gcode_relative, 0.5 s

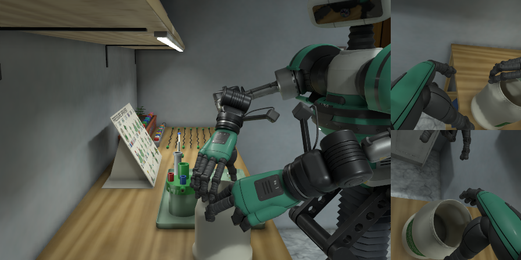R 422 101 173, 0 -1 -100, 61 79 -1, 96, tips 15 -25 116, 21 119 116, 3 119 117, -12 119 114, -28 116 94. L 431 281 207, -4 -72 -69, -100 -1 7, 96, tips 15 12 123, 23 -106 124, 6 -106 125, -10 -40 66, -21 -39 60. Base. Camera 622 859 474, -17 -96 -20, -98 17 1

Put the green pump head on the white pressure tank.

T1 G91 G1 X0.7 Y-2.6 Z65.2
